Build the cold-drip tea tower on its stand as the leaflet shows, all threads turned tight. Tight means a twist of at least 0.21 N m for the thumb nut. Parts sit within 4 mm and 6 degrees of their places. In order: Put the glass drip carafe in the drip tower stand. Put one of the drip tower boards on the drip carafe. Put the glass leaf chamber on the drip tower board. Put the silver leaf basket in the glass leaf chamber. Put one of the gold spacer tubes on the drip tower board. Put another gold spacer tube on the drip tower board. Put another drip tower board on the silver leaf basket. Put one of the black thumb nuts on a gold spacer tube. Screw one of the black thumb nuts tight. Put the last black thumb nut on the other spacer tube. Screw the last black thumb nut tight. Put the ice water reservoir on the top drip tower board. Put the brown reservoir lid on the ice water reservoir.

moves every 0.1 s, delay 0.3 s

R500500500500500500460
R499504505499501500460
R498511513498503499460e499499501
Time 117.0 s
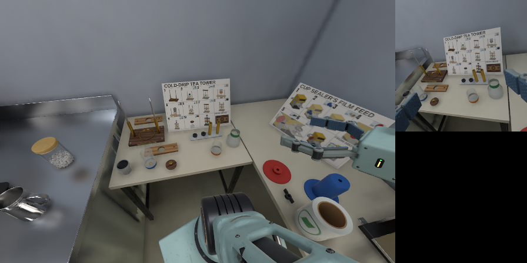C546 R564566323447537576583506555138e527511232

R497519522497506499500e500502496
R496525530496509498500e499499501
R495529535494510497500e500499502
R494533539493511497460e504499503
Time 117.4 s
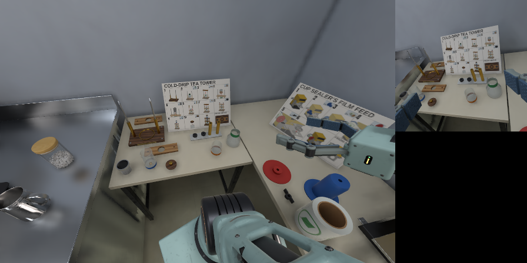C546 R564569327449539577585506553138e528511232

R495532538494511497460e504496510
R495533538494511497469e508495513
R495533538494511497500e512495516
R496532538494511497500e516496518
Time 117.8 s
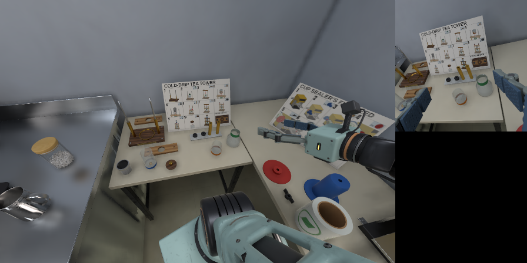C546 R561582343462546580591508540103e529511233

R495533538494512497500e523498519
R495533538494512497500e530501521
R495532537494511496500
R494531536494511496500
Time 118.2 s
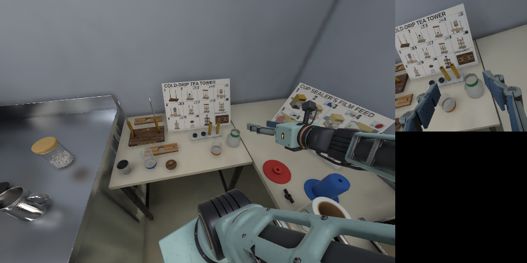C546 R559596360476554580597507525080e536509240

R491532531494511497500e577542511
R486533525494510498500e582554518
R484531522494510497500e566549535
R484535518494511497500e549540551
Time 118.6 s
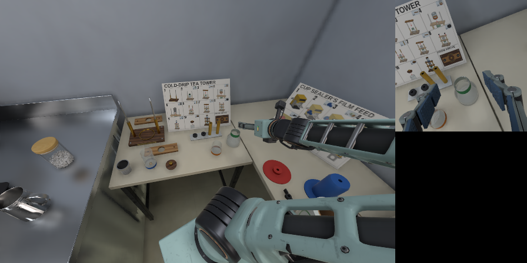C546 R556610376491562578600504508080e554512249

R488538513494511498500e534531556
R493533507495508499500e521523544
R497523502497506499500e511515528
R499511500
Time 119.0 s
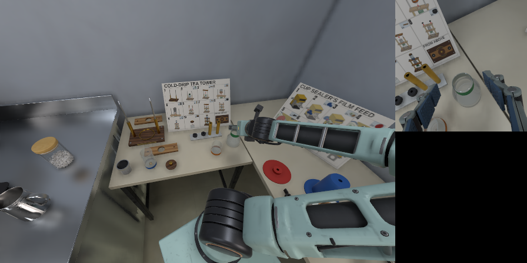C546 R550625385505569573600501493080e583533263

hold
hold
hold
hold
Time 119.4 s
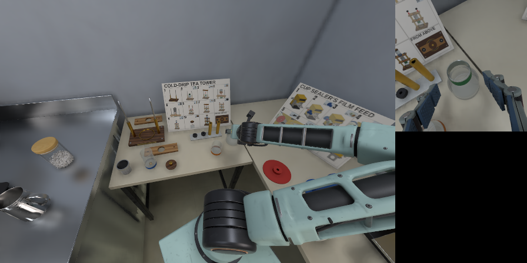C546 R548633386511571570599500485080e589541277

R500498508
R501496517
R500495527
R500496532
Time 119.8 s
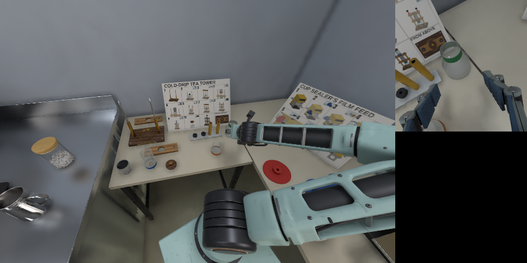C546 R548633386511571569599500485079e589540277

R501505530
R503514523
R503517518500500500500
R502516514
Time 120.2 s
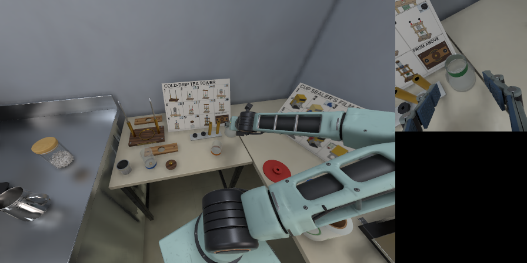C546 R548632398510571569599500485080e588540286

R502514512
R502511510
R501507506
hold
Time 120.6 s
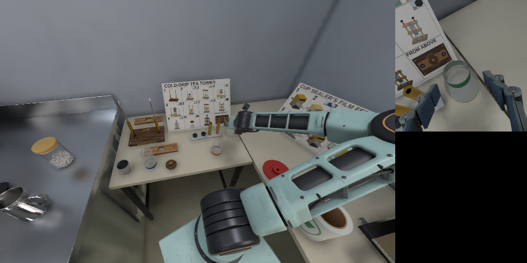C546 R549639406510572569599500485080e590546295

hold
hold
R500499505
R499499511
R499499513
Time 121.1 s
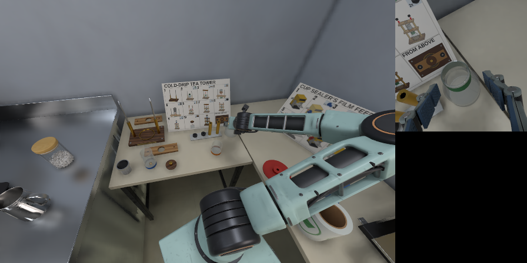C546 R550641408510571569599500485080e591550298

R499499512
R499500507
hold
hold
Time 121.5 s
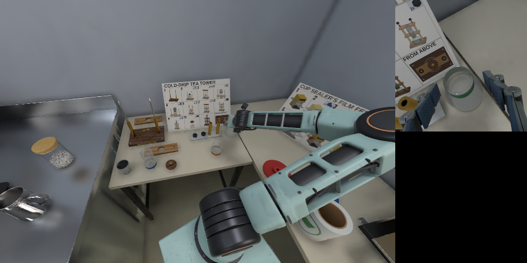C546 R549641412511571569599500485080e590550301

hold
R500499500500500501460
R500499500500500501460
R501500500500500500460
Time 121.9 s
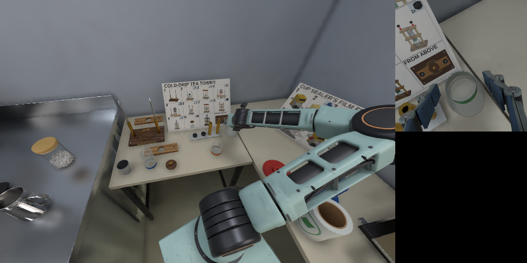C546 R549641414511571569599500485080e589550303

hold
hold
hold
hold
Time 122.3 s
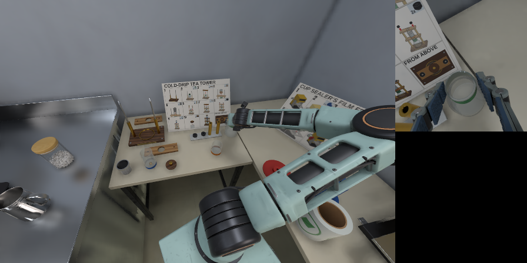C546 R549641414510572569599500485050e590550302

hold
R500494500
R500483500500499500500
R500469500500498500500
R500457500500497500500
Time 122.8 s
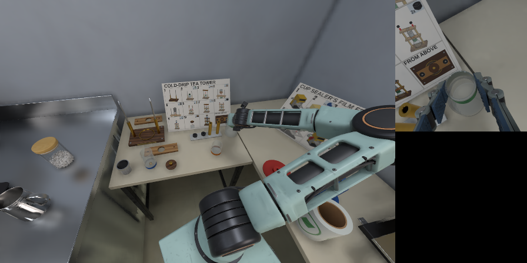C546 R549641414510572569599500485048e590550302

R498448500500496500500
R494446499500496500500
R483455497500496499500
R467468495501495499500e485482492
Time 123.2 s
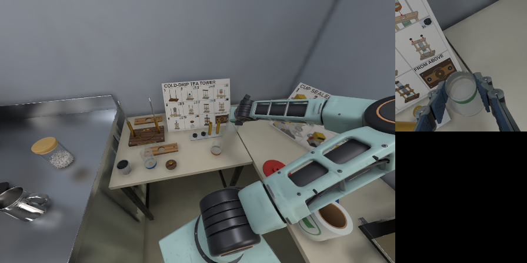C546 R549629414508572569599500488048e585539297

R455483493501495500500
R451495491500495500500
R448502490500495500500
R446505490500496500500
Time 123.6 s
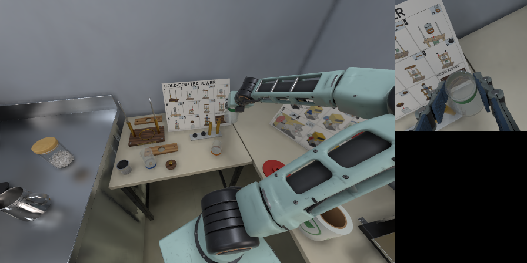C546 R541609412504572570600500495048e575525290

R447505490500496500500
R447505491500495501500e485497523
R447505490499495501500e484498525
R448504490499496500500e480498526
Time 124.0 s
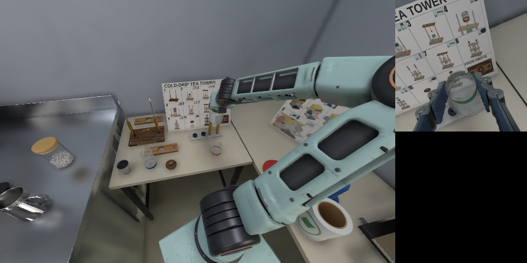C546 R518609408499571570600500501048e568521296

R447504490500496500500
R447505490500495501500
R447505490500495501500
R447504490500496500500
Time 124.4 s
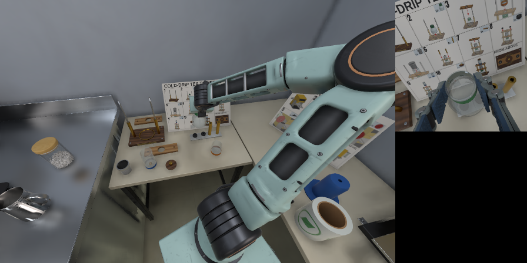C546 R495611403495572569600500508048e560519306

R447505491500496500500
R446505491500495500500e469507530
R447505490500495500500e469509529
R447504490500496501500
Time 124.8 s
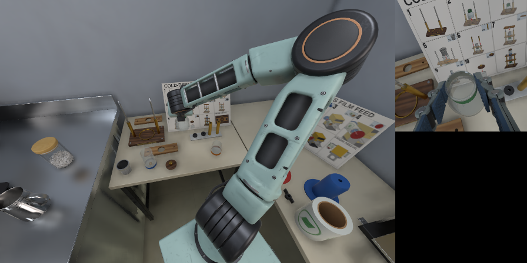C546 R471613399490571569599500514048e548519318

R446505491500496501500
R447507493500495500500
R450513500500495500500
R457520512500495501500
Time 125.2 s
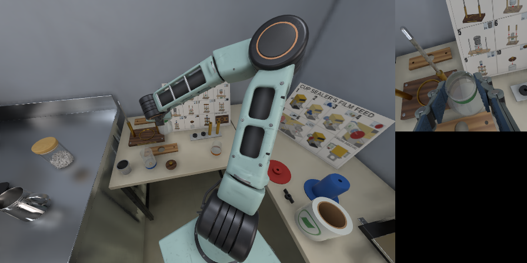C546 R448615394486571569598500520048e533522331

R466527523500495501500
R477532531500495501500
R486529531500496501500
R493522525500497501500
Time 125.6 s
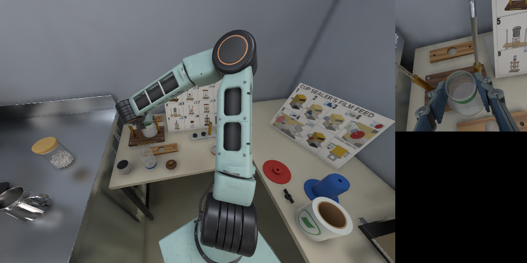C546 R426621395482572567596500526048e517530342

R496513515
R499505507501499500500
hold
hold
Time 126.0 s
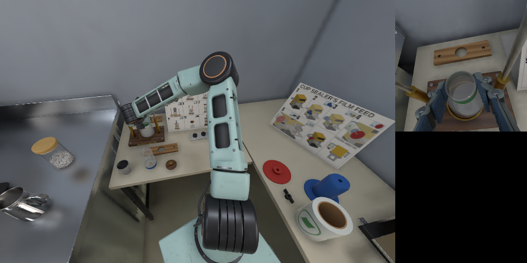C546 R418634407478572566595500531048e512543351

hold
R500501500
R499500498
R498500497
R498499496
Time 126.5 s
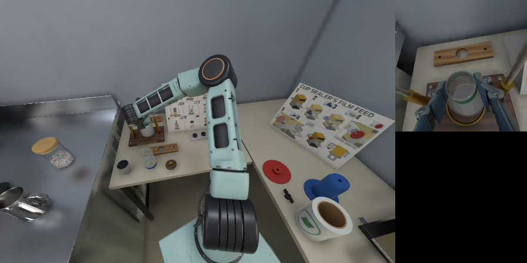C546 R418634408478572566595500532048e511544352

R499500496
R499502497
R499503498
R500504499
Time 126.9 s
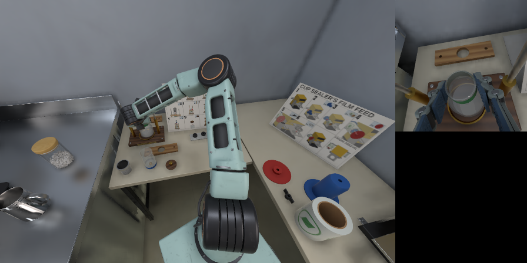C546 R417634407478571566595500532048e511544352

R500505500
R500505500
R500500500
hold
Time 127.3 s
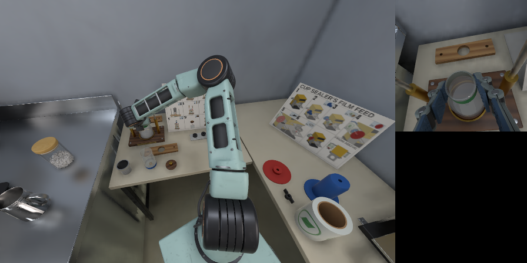C546 R417636406478571566595500532048e511545353

hold
hold
hold
hold
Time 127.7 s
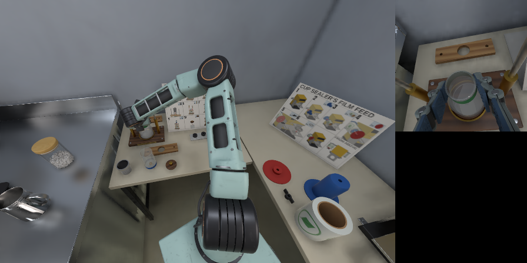C546 R417636406478571566595500532048e511545353

R500501499
hold
R500502499
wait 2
R500500500500500500500
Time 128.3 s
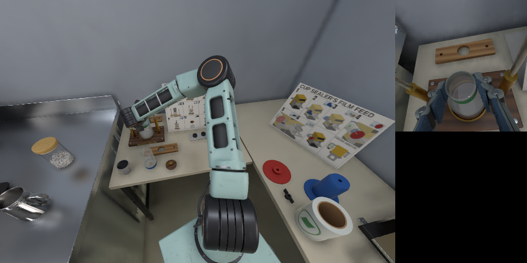C546 R417636406477571567595500532048e510545353

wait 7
R500500500500500500525
hold
hold
hold
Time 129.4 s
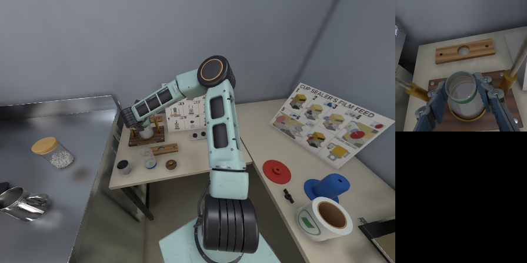C546 R417636406477571567595500532048e511545353

hold
hold
R501499498
R503495490499500500500
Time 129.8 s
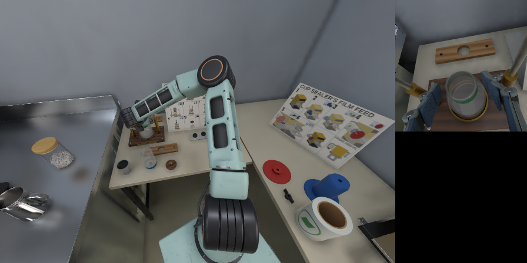C546 R417636406477571567595500532073e511545353

R506488481
R510478473501499500500
R513470471502498500500
R514463474503496501500
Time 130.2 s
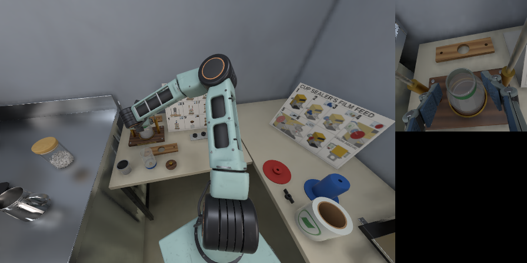C546 R418634403477571566595500532073e511544352

R515457480505494503500
R515454485506493503500e531467465
R515452487507493503500
R514453488507493503500
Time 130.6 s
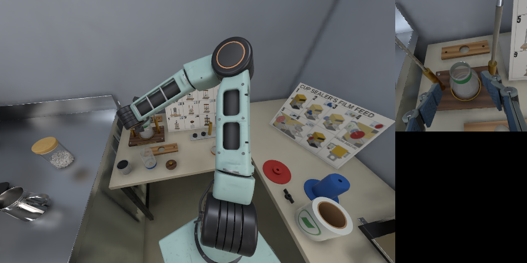C546 R423620391473568568593500537073e519533344

R514452489507492504500
R513453489507492504500e538489465
R513456489507493503500e537497471
R510465492505495502500e531502479
